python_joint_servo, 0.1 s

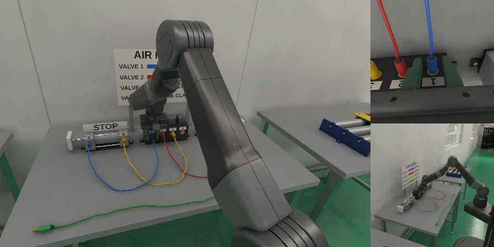R joints -42 57 66 -6 43 18, 612 389 907, 23 12 -97, -46 89 0, 32. Torso joints 498. Base. Camera -174 147 1423, 87 11 -47, 16 -98 7
arm.servo_j([-0.732, 0.992, 1.149, -0.099, 0.746, 0.313])
arm.gripper.move(0.032)
torso.move(0.498)
base.move(0.000, 0.000, 0.000)

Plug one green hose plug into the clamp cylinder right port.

arm.servo_j([-0.737, 0.952, 1.161, -0.115, 0.779, 0.374])
